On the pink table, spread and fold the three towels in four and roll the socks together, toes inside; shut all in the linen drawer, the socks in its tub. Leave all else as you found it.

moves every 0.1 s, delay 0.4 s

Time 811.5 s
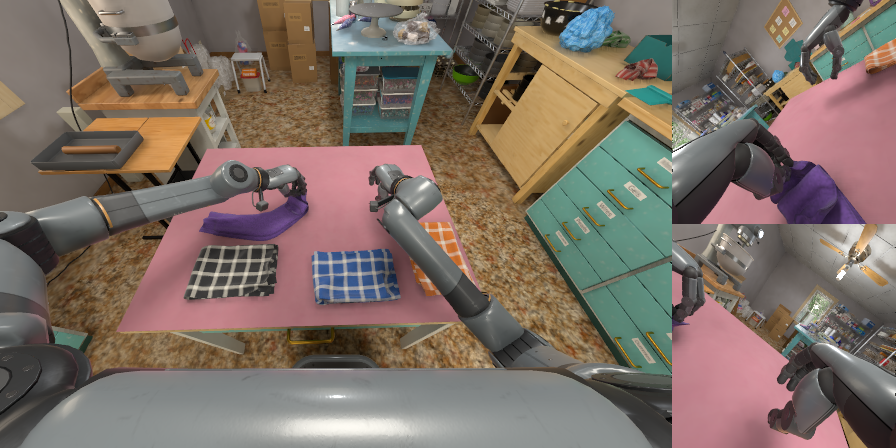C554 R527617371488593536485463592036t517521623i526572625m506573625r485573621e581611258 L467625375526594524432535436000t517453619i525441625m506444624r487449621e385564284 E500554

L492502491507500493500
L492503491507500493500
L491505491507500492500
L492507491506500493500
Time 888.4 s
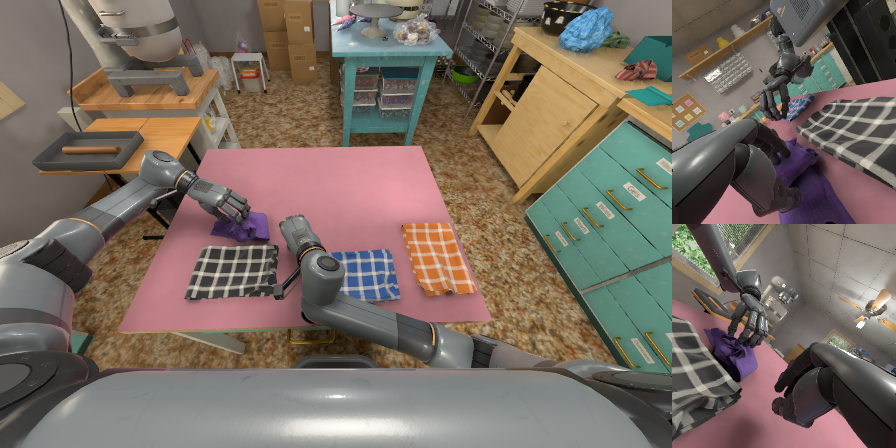C554 R466623333476585547462447576007t517535623i525558625m506558625r486559621e568615257 L422630352530595491408532524043t516483624i526423625m506423625r485423621e388572283 E500554

L501501500
hold
hold
L501499500501500504500t500499500m500501500r500501500
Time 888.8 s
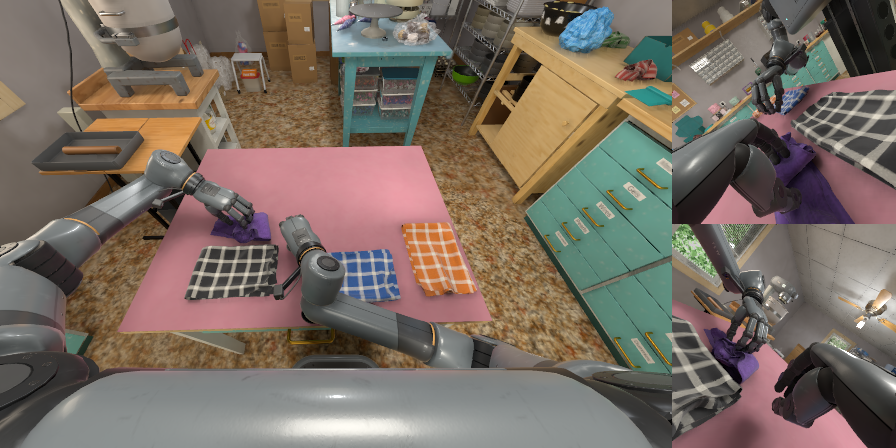C554 R466623333476585547462447576007t517535623i525558625m506558625r486559621e568615258 L424631352523597493406524525044t516483624i526423625m506423625r485423621e387571282 E500554

L502498499502500507500t500497500i500503500m500503500r500503500
L502498499502500505500t501496500i500502500m500501500r501506500
L503499499t501488498i500506499m500503499
L502500499499500499500t500496500i500504500m500504500
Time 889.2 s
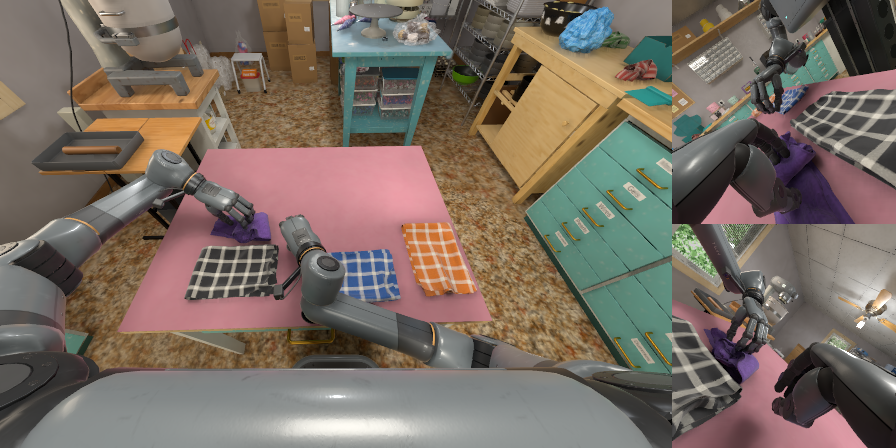C554 R467623333476585547462447576007t517535623i525558625m506558625r486559621e568615257 L424632352521598494406522525044t516483624i526423625m506423625r485423621e387571282 E500554

L502501500498500496500t500494499i500505500m500503500r500503500
L502501500498500493500t500502501i500500501m500500501
L502502500498500492500t500498500i500504500m500504500r500504500
L502502499498500491500t500498501i500504500
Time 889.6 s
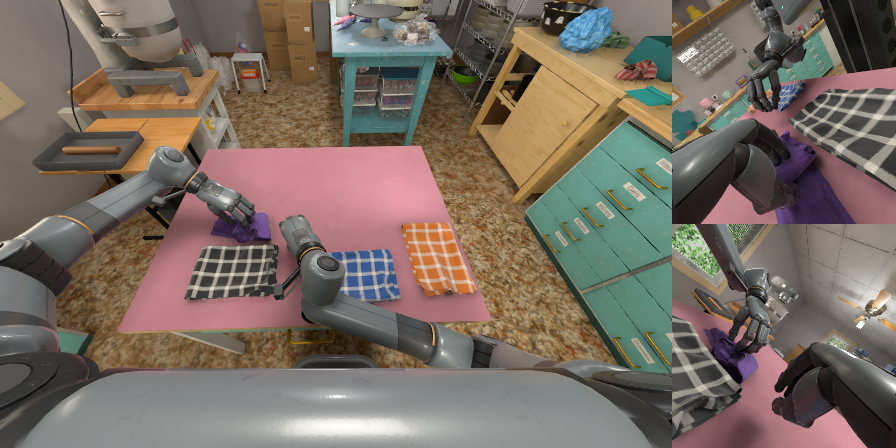C554 R466623333476585547462447576007t517535623i525558625m506558625r486559621e568615258 L425631351517598495405518525031t517475623i526428624m506427624r485429621e386570281 E500554

L502502500498500490500i499506500m500505500r500504500
L501502500497500489500t500497500m500504500
L501501500497500489500t500496500i500504500m500504500r500504500
L501501500497499490500t500496500m500505500
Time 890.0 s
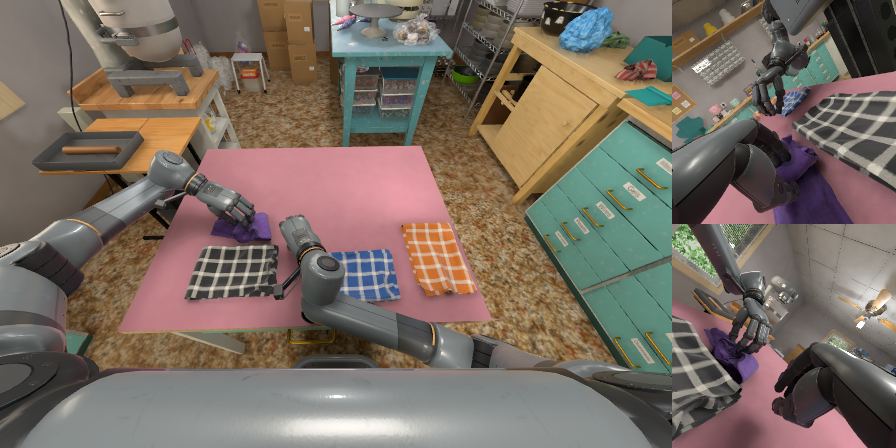C554 R466623333476585547462447576007t517535623i525558625m506558625r486559621e568615257 L426631351529595492408530524026t517474623i525432625m506431624r486433621e388573282 E500554

L502501499498500492500t500491497i499506498m500502499r500505500
L502501499499500495500t502479493i499513496m500506498r500506500
Lt502476491i499515495m500506498
L500500500t502484494i499511496
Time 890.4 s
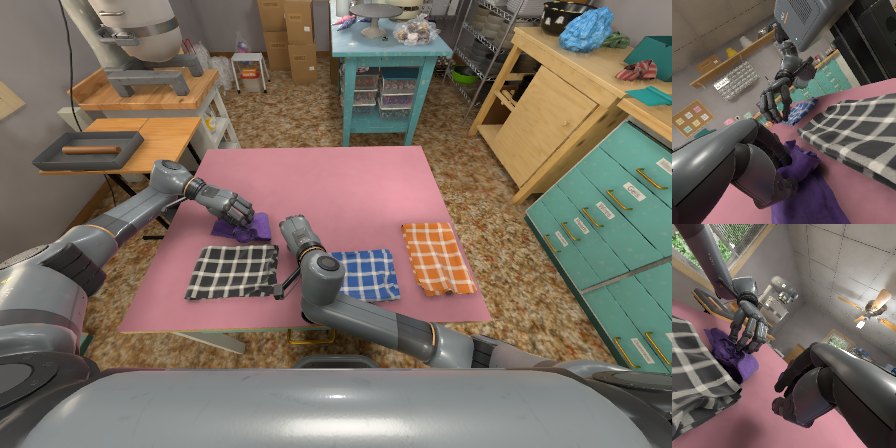C554 R466623333476585547462447576007t517535623i525558625m506558625r486559621e568615257 L427632351544589488414546522018t517470624i525437625m506436624r486437621e392577284 E500554

Lt503483493i499512495m500505498
Lt503480491i499515494m500507497r500502499
Lt504477490i499517494m500508497
Lt504475488i499518493m500508497
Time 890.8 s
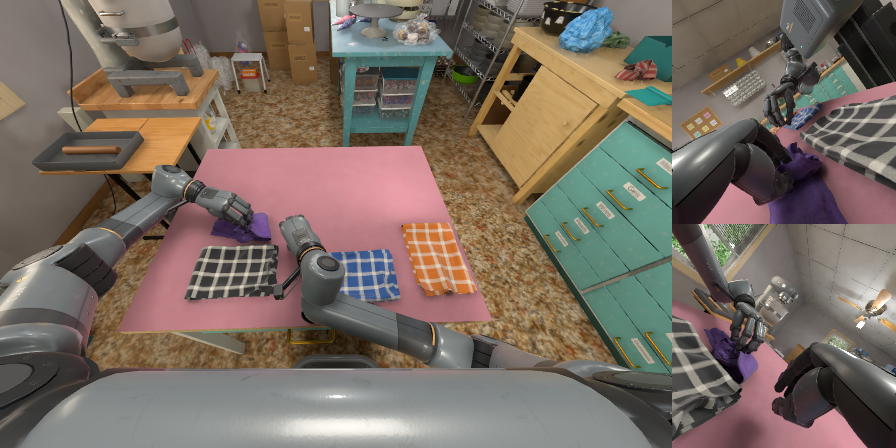C554 R466623333476585547462447576007t517535623i525558625m506558625r486559621e568615257 L427632351548587487416550522005t517461621i525441624m506438624r486442621e394579285 E500554

Lt504474488i498519493m500509497r500502500
Lt504474487i498520492r500503500
Lt505473487m500510496
Li498521491r500503500
Lm500510496
hold
Lt505472486m500511496
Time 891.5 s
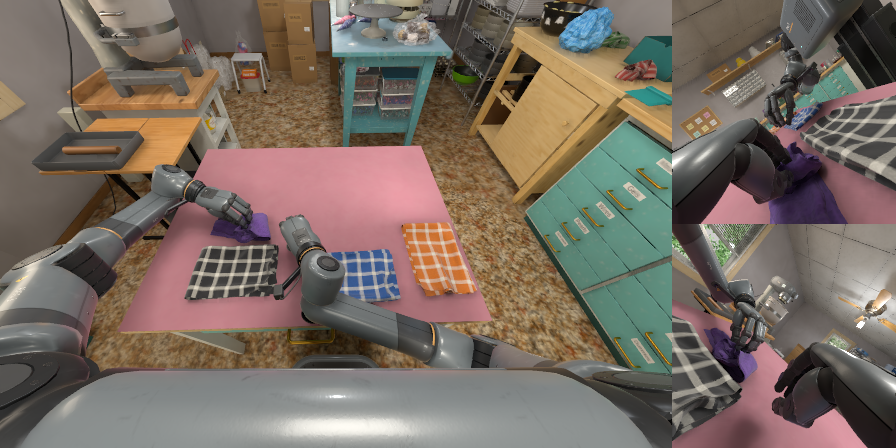C554 R466623333476585547462447576007t517535623i525558625m506558625r486559621e568615257 L427632351548587487416550522003t516460621i525442625m506440624r487445621e394578285 E500554

hold
Lr500502499
Li498522491
L500499500500500499500
L500498500499499497500t505471486m500511495r500502500
L500497501499498494500i498522490
L500495501498497492500m500511495
L502494501498496491500
L504495501498495491500
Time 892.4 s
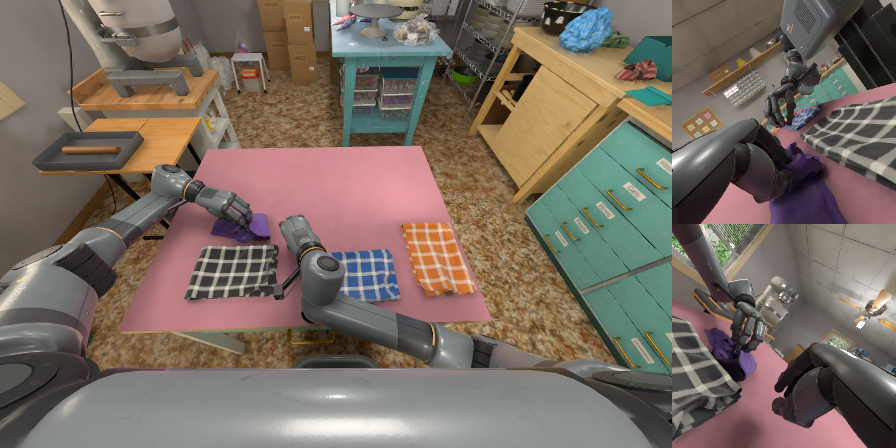C554 R466623333476585547462447576007t517535623i525558625m506558625r486559621e568615257 L427631350550585487417552521002t516460622i524442625m506441625r487447621e394579285 E500554

L506496501498494492500
L508497502499493494500m500512495
L510498502499492495500
L511499502500493496500r500502499
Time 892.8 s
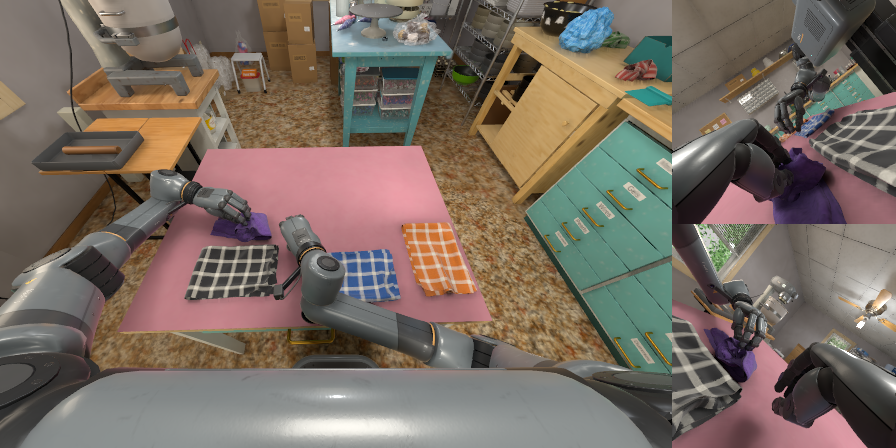C554 R466623333476585547462447576007t517535623i525558625m506558625r486559621e568615257 L428629351562578488424563514002t516459622i524442625m506440625r487448621e395581284 E500554

L511500503500493497500t505471485i498523490
L511500503500492497500
L511500503501492498500
L511500502501493498500
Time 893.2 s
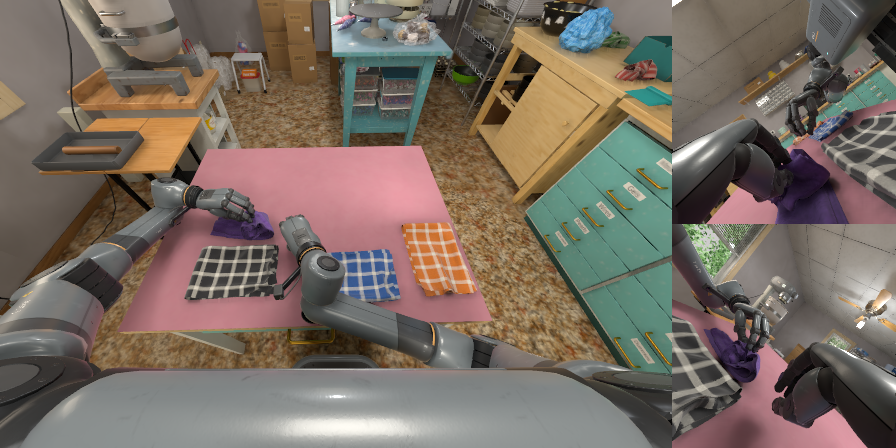C554 R466623333476585547462447576007t517535623i525558625m506558625r486559621e568615257 L433627352569572494428569506001t516459622i524442625m506440625r487448621e394584280 E500554

L511500502500493498500
L511500503500493498500
L511500503500493498500
L511501502500492498500
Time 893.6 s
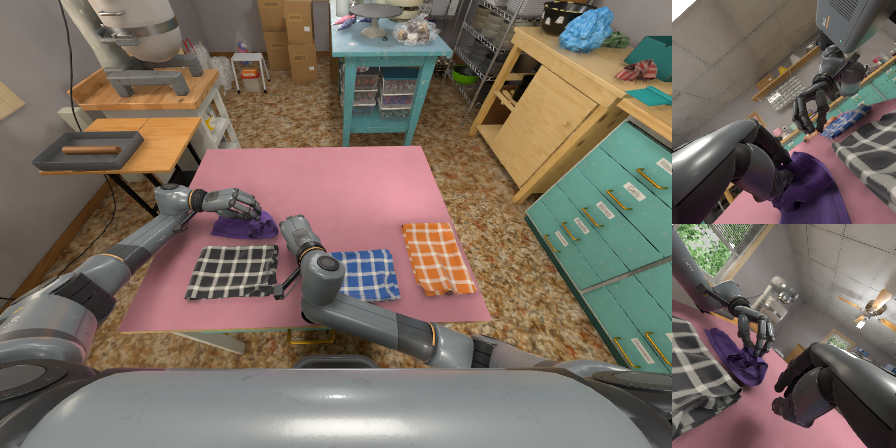C554 R466623333476585547462447576007t517535623i525558625m506558625r486559621e568615257 L438627354571570502430571498001t515459622i524443626m506440625r487448621e392587274 E500554

L510501502501493499500
L508501502501494499500
L506500502500496499500
L505501501500497500500
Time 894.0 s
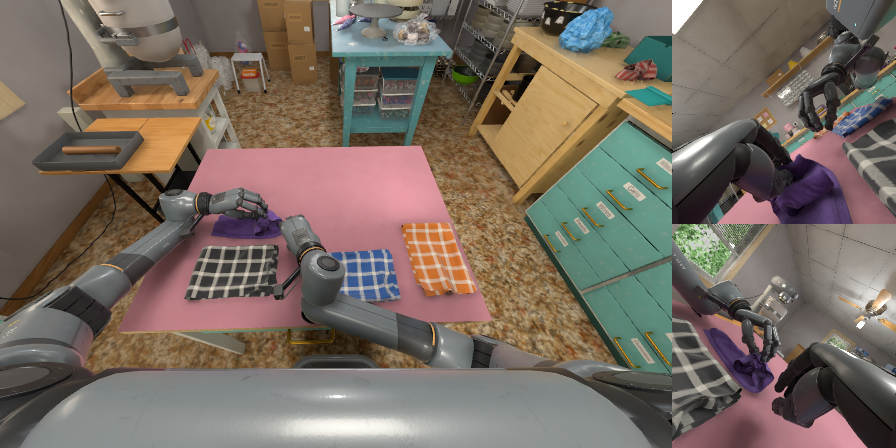C554 R466623333476585547462447576007t517535623i525558625m506558625r486559621e568615257 L443627355572568510433573490001t515459622i524443625m506440626r487448621e391589269 E500554

hold
Lm500513494
hold
hold
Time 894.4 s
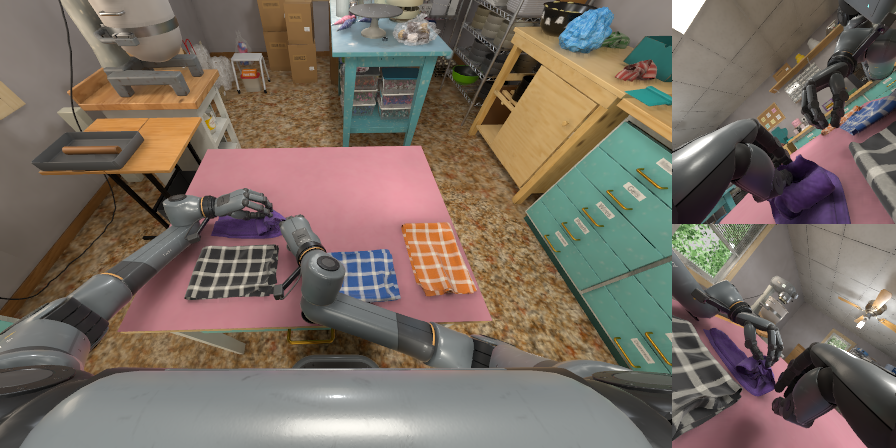C554 R466623333476585547462447576007t517535623i525558625m506558625r486559621e568615257 L445628356572568515434574485001t515459622i524443625m506440626r487448621e390591266 E500554

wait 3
L500501500500500501500t506472486i498521490m500512494r500501500
L500502499499499503500t504483493i499514494m500508496r500498500
L499502499499498506500t502502500i500499498m500499498r499492500
L498500498498498508500t502506502i500498499m500501499
L497496498498499509500t502512502i501493499m500495499r499489500
L496493498498500510500t501509501i500495500m500498500r500496500
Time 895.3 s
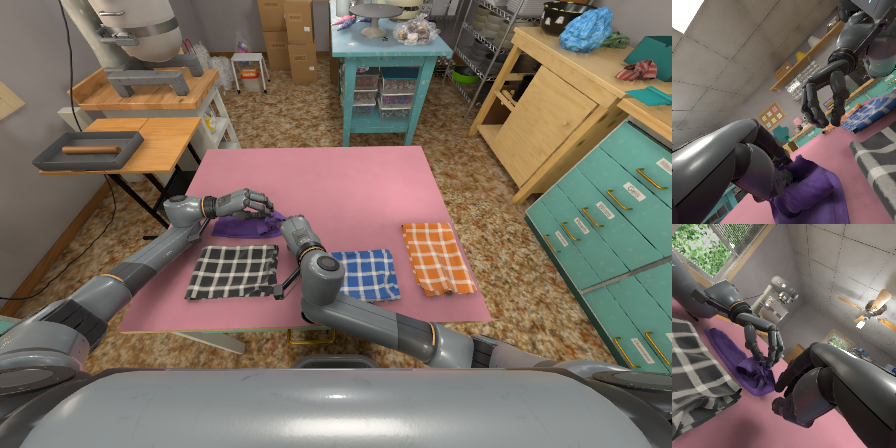C554 R466623333476585547462447576007t517535623i525558625m506558625r486559621e568615257 L445628356571569515433573485001t515459622i524443625m506440626r487448621e390590266 E500554

L495493499498499510500t501511500i501492500m500493500r499493500
L494494498497499509500t500502500i500498500m500498500r500498500
L493495497497499509500t500505500i501494500m500494500r499493500
L492496498498499510500t500501500i500498500m500497500r500496500e492488498
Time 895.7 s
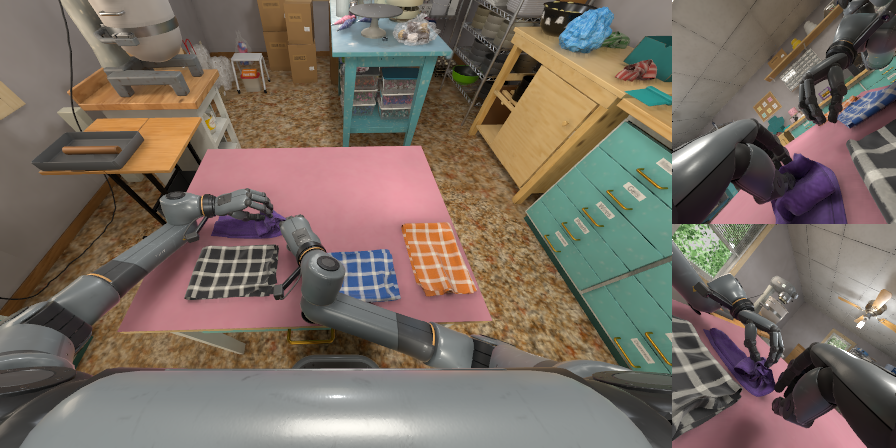C554 R466623333476585547462447576007t517535623i525558625m506558625r486559621e568615257 L444628356562577515425563482014t517468624i525438624m506437624r486438621e385585264 E500554

L492498498498499509500t500505500i500495500m500495500r500495500
L492498497498499508500t500502500i500498500m500498500r500498500
L492498497498499507500t500503500i500497500m500497500r500497500
L494499498498499505500t500502500
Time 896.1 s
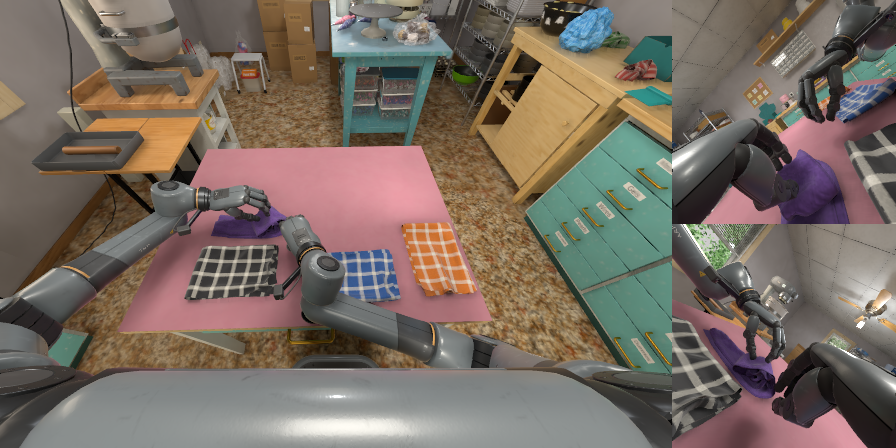C554 R466623333476585547462447576007t517535623i525558625m506558625r486559621e568615257 L441626355549586513417550478026t517475624i525432624m506432625r486432621e381579263 E500554

L495500499499499504500t500502500i500498500
L497500499m500499500
L499499499499500501500
hold
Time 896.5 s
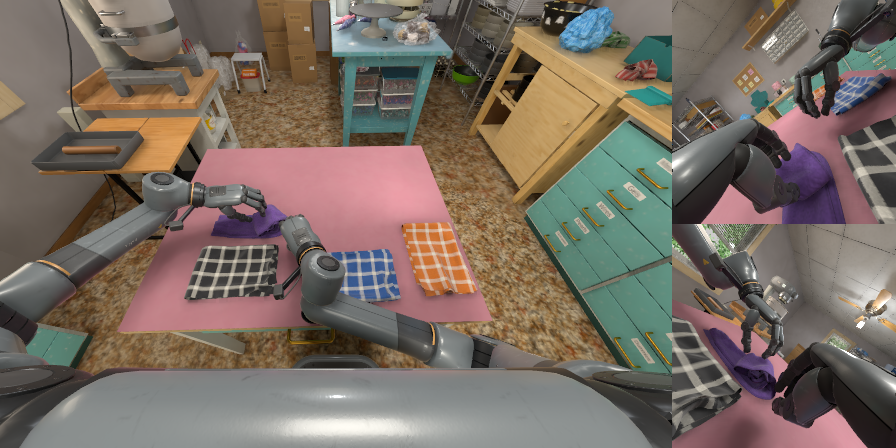C554 R466623333476585547462447576007t517535623i525558625m506558625r486559621e568615257 L437625353538592511412540475033t517478624i526428624m506428625r485428621e379574263 E500554

L500500500
hold
hold
hold
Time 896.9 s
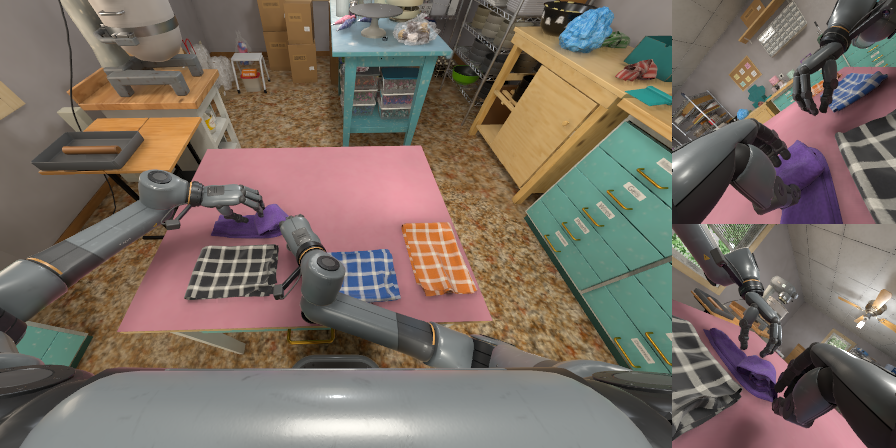C554 R466623333476585547462447576007t517535623i525558625m506558625r486559621e568615257 L436625353535593510411537474036t517479624i526427624m506427625r485427621e378573263 E500554

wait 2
L500500498500499502500
L500500497499498503500i500501500m500501500
L500501496498496505500
L501502495498495507500t500499500r500501500
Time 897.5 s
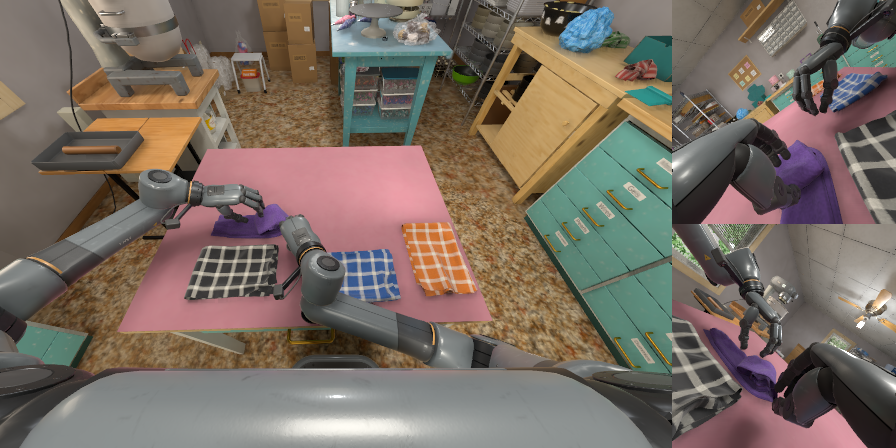C554 R466623333476585547462447576007t517535623i525558625m506558625r486559621e568615257 L436625353535593510411537474036t517479624i526427624m506427625r485427621e378573263 E500554

L500503494498495508500
L500504494497495508500i500501500m500501500
L501505495496495509500t500496500
L501506497497496509500t500499500
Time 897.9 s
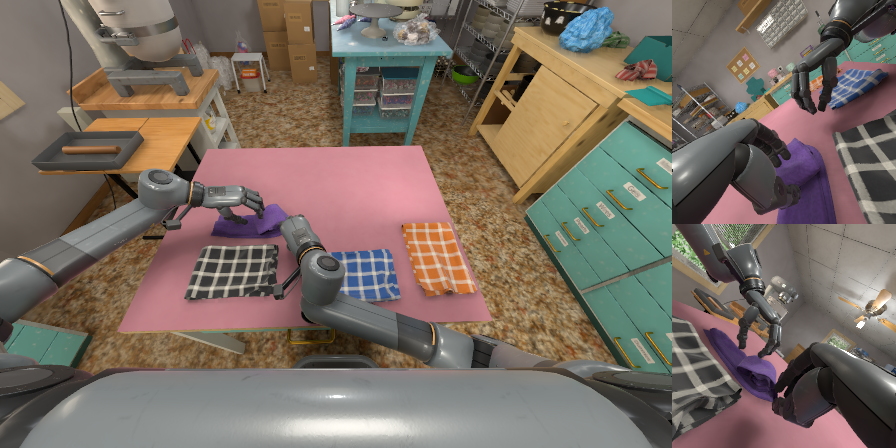C554 R466623333476585547462447576007t517535623i525558625m506558625r486559621e568615257 L436626351527596509410529468035t517479624i526428624m506428625r485427621e376569261 E500554

L501507499497497507500
L502508500497498506500
L501508500498498505500
L501506500499499503500
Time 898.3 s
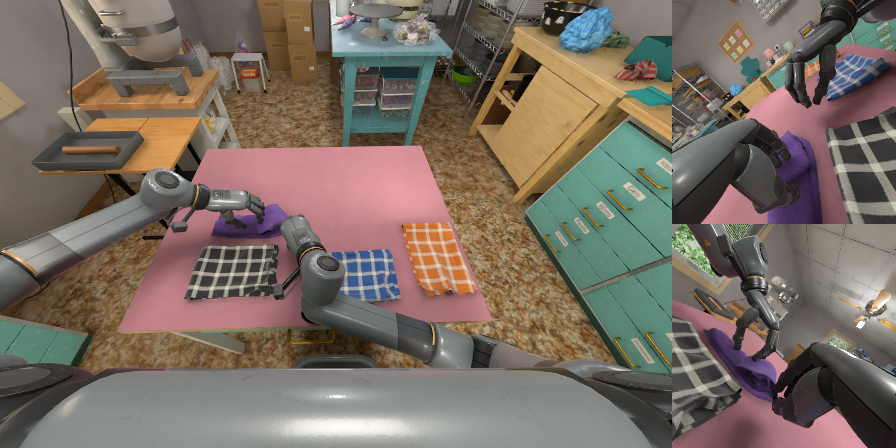C554 R466623333476585547462447576007t517535623i525558625m506558625r486559621e568615257 L435628349514599506409515461031t517476624i526429624m506429625r485428621e374564262 E500554

L501504500499500502500
L501503500t500498500i500502500m500502500r500503500
L501502500t500497500i500501500m500501500r501506500
L501501500t500490498i500504499m500503499
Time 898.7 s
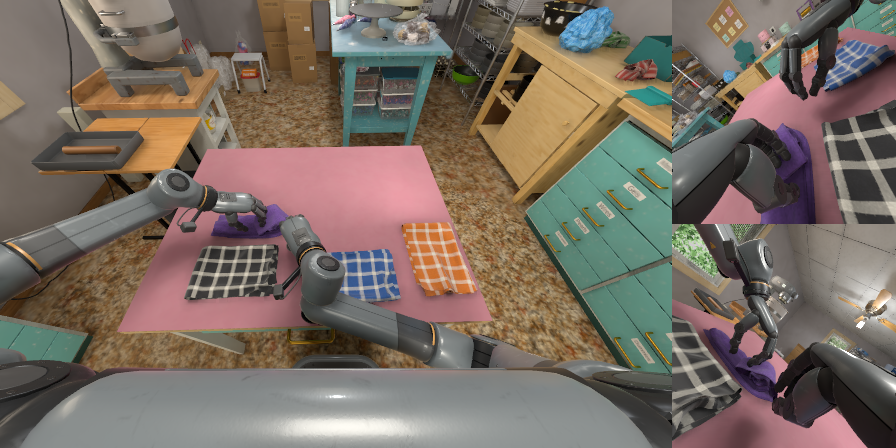C554 R466623333476585547462447576007t517535623i525558625m506558625r486559621e568615257 L436632349507600503410507458032t517477624i526429624m506429625r485428621e375563264 E500554

L502500501501500498500t500497500i500503500m500503500r500502500
L502501501502500496500t500495499m500502500r500502500
L502501500503500495500t501487496i499507498m500504499r500502500
L502501500503500493500t500499501i500502501m500503501r500504500
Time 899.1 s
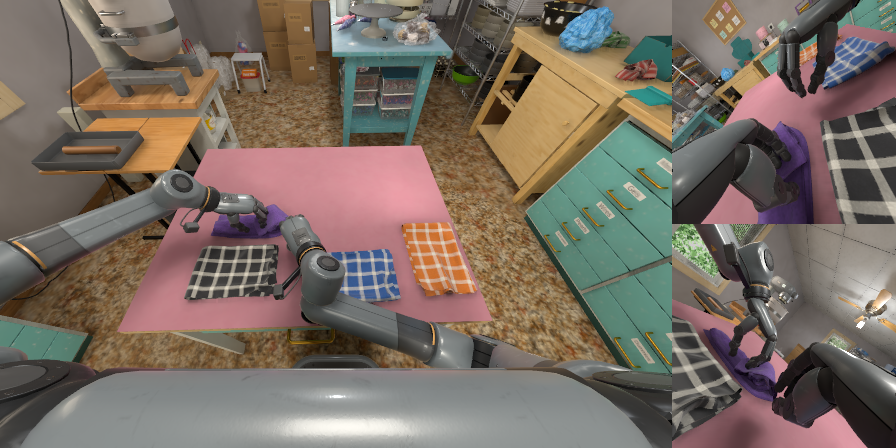C554 R466623333476585547462447576007t517535623i525558625m506558625r486559621e568615257 L436632349506600502410506458026t517473623i526431624m506430624r486433621e375563265 E500554

L502501500504500492500t500501502i500502501m500504501
L501501501504500492500t499503502i500501501m500503500r500505500
L501501501503500492500t500498501i500505500m500505500
L501501501503500494500t500496499i500503500m500502500r500504500
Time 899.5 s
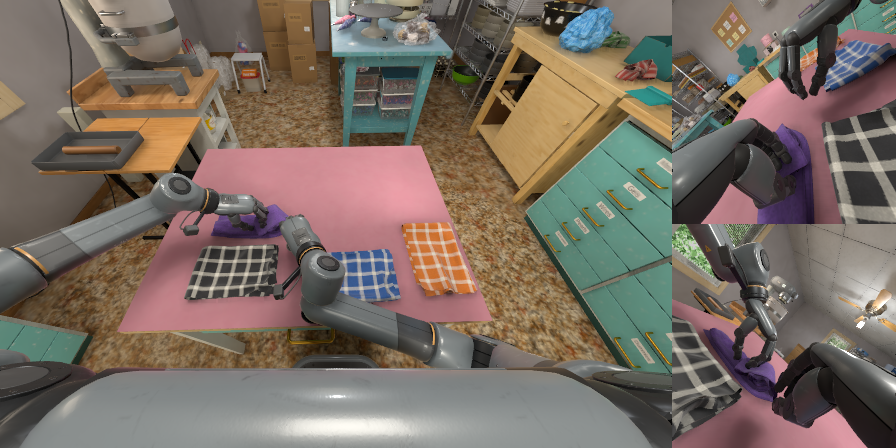C554 R466623333476585547462447576007t517535623i525558625m506558625r486559621e568615257 L437633349514599506410515458011t517464621i525436623m506435624r486436621e375566262 E500554

L501501500502499497500t502483494i499509497m500505498r500504500
Lt503472488i499515494m500508496r500504500
Lt502481492i499511496m500506498
Lt502484493i499510496m500504499
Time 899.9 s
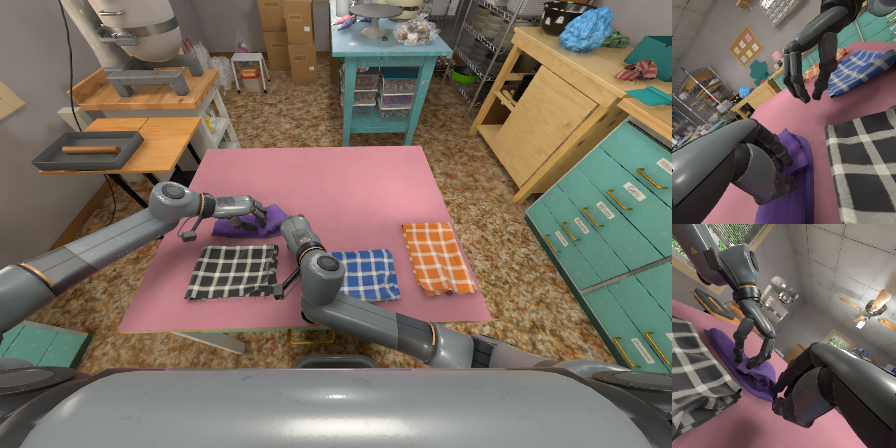C554 R466623333476585547462447576007t517535623i525558625m506558625r486559621e568615257 L438633350525596511413527459010t517466624i525439625m506440625r486441621e376571259 E500554

Lt504481490i499513494m500505498
Lt504479489i499515494m500506498r500501500
Lt504478489
Lt504477488i499516493m500507497r500501500
Lr500502500
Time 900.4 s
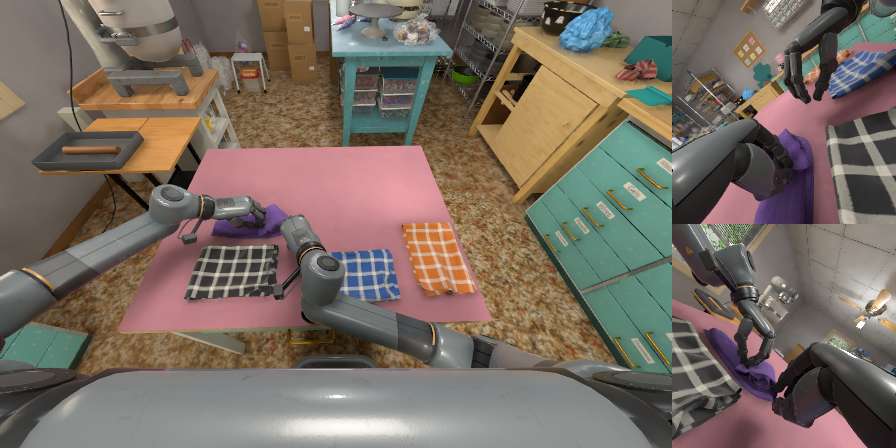C554 R466623333476585547462447576007t517535623i525558625m506558625r486559621e568615257 L438633350525596512413528459000t516455620i524443623m506444623r487445621e376572258 E500554

Lt505477488i499516493m500508497
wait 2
L500499500499500501500i499516493
L500498500499500502500
L501497500498501504500t504484493i499512496m500506498
L501496500497501506500t502500500i500503499m500499500r500496500
L500496500497500507500t501510503i500497501m500496501r499493500
L500496500496500508500t501512503i500496501m500496501
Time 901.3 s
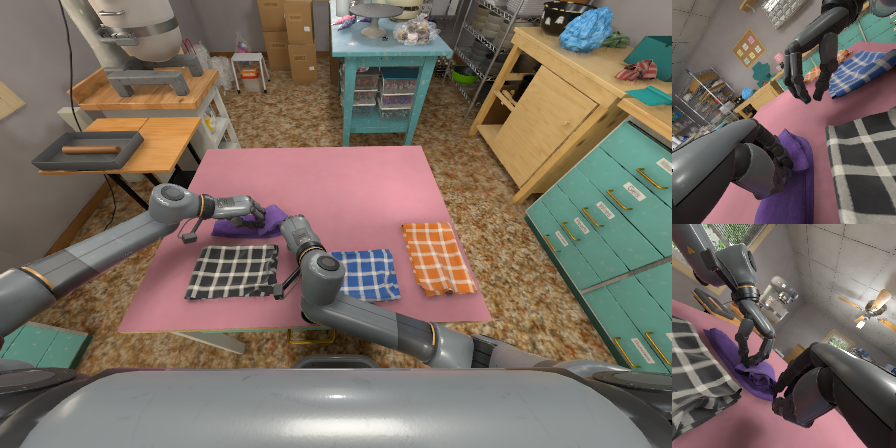C554 R466623333476585547462447576007t517535623i525558625m506558625r486559621e568615257 L438633350524596511413527459000t516454620i524444623m506444623r487447621e376571259 E500554

L499497500496500508500t500515502i501492501m500493501r499493500
L498498499497500507500t500506501i500497501m500497501r500498500
L498500499497500507500t500507500i501494500m500494500r499494500
L498502499497500506500t500501500i500499500m500498500r500498500
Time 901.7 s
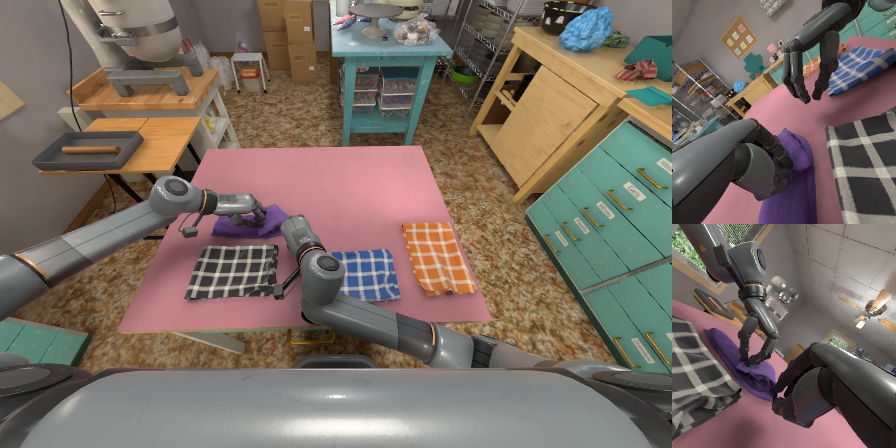C554 R466623333476585547462447576007t517535623i525558625m506558625r486559621e568615257 L438631350514599506410515458004t517462623i525442624m506441624r486441621e375565263 E500554

L498504499t500506500i501493500m500493500r499493500
L498505499t500501500i500498500m500498500r500498500
L498504499t500506500i501494500m500494500r499494500
L499504500501500499500t500505500m500495500
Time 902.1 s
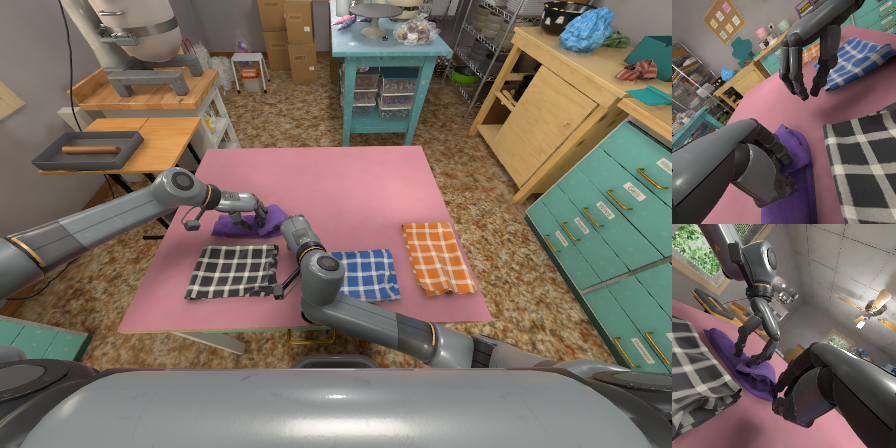C554 R466623333476585547462447576007t517535623i525558625m506558625r486559621e568615257 L437631349504600502410504457019t517471624i525435625m506435625r486435621e375562266 E500554

L500504500501500498500m500495500
L500503499501500498500
Li500499500m500497500r500499500
hold
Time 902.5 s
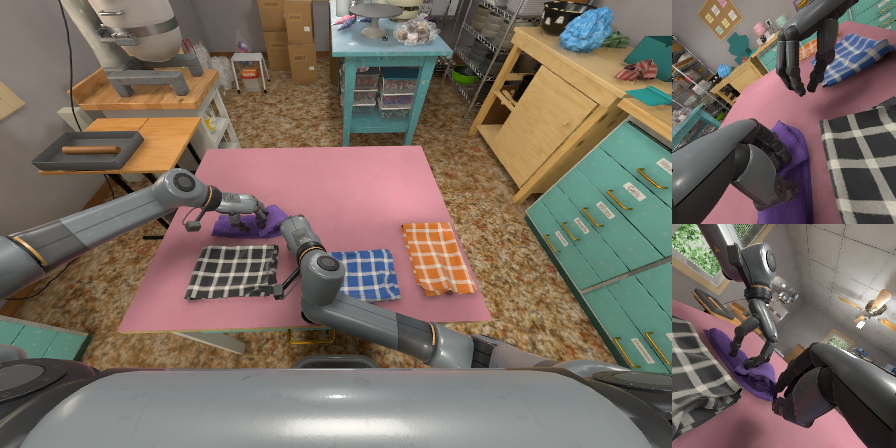C554 R466623333476585547462447576007t517535623i525558625m506558625r486559621e568615258 L436633349504600502410504457030t517476624i526430625m506430625r485430621e376563266 E500554

Li500498500
hold
hold
Lr500500499
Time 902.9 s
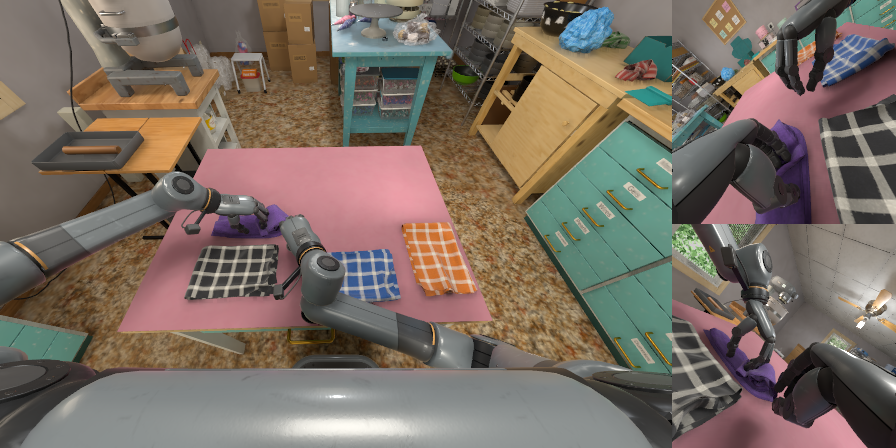C554 R466623333476585547462447576007t517535623i525558625m506558625r486559621e568615258 L436634349505600503410506457034t517478624i526428625m506428624r485428621e375563265 E500554

hold
Lm500499501
hold
Lr500500501
L501501501t500499500i500501500m500499500r500503501
L502501501t500494499i500503500m500501500r501506500
L503500501t500498500i500501500r500501500
L503500501500500499500t500497500i500504500m500504500r500502500
L503501501501500497500t501493499i500504499m500501500r500503500
L502501501502500495500t500499500i500501500m500500501r500502500
L502501501503500494500t500497500i500504500m500503501r500505500
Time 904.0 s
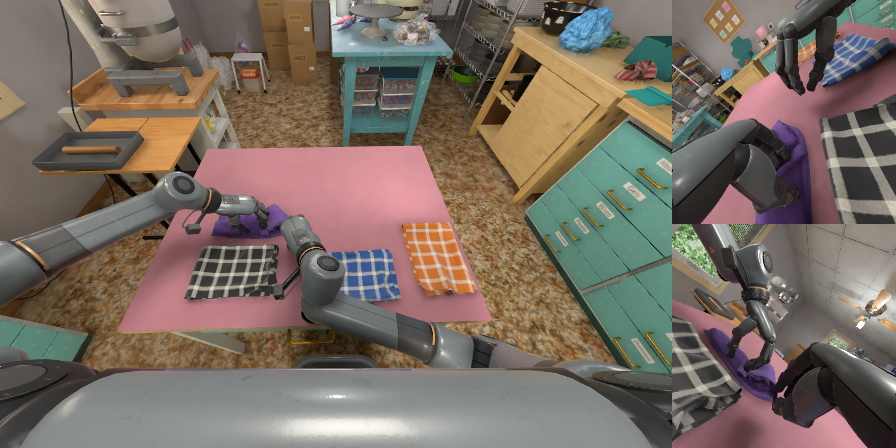C554 R466623333476585547462447576007t517535623i525558625m506558625r486559621e568615258 L436634349506600503410506457029t517475623i526430625m506430624r485432621e376563265 E500554

L502502501503500494500t499498501i500502501
L502502501503500494500i500504500m500504500r500505500
L501501501502500495500t500496500i500504500m500504500r500504500
L501501501502500496500t500494500i500505500m500504501r500505500
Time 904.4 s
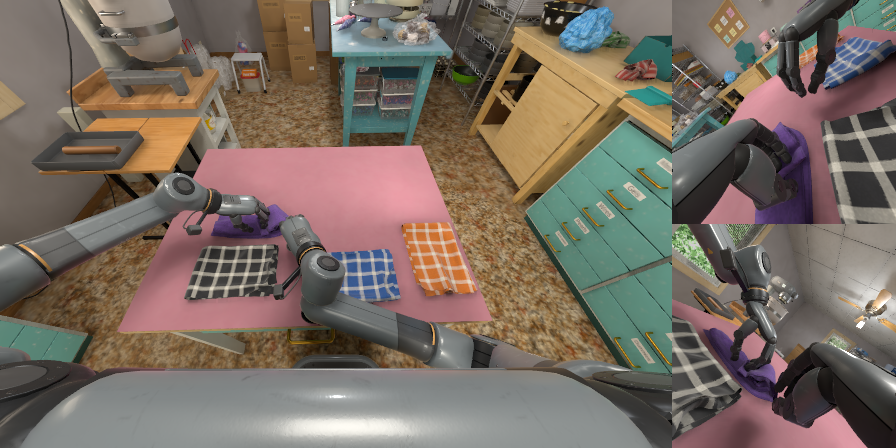C554 R466623333476585547462447576007t517535623i525558625m506558625r486559621e568615258 L437634350511599505410512458023t517472623i525433624m506432624r486433621e376566264 E500554

L502501501501500497500m500504501
L502501501t501493498i500503499m500501500r500504500
Lt502485495i499508497m500504498r500505500
Lt500498499i500500501m500501500r500502500
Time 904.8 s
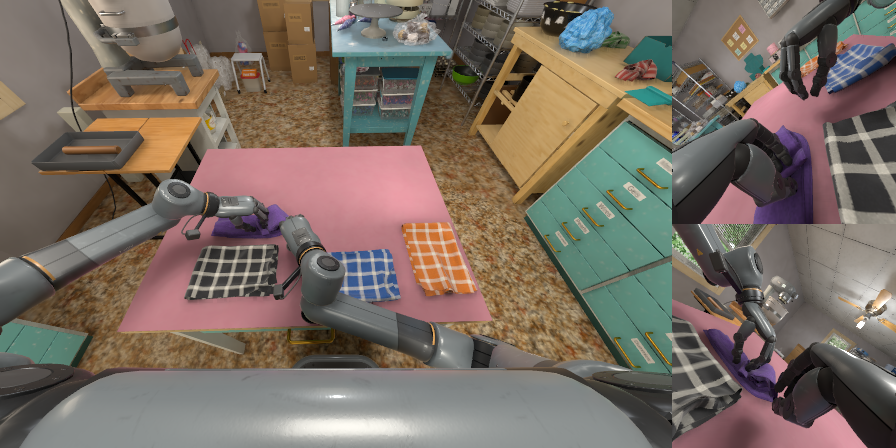C554 R466623333476585547462447576007t517535623i525558625m506558625r486559621e568615258 L438634350519598509411521458014t517469624i525438624m506439624r486439621e376570261 E500554

Lt500497499i500501500m500501500r500503500
Lt501488496i499507498m500503499
Lt503476489i499514494m500507497
Lt504473486i499516492m500508496
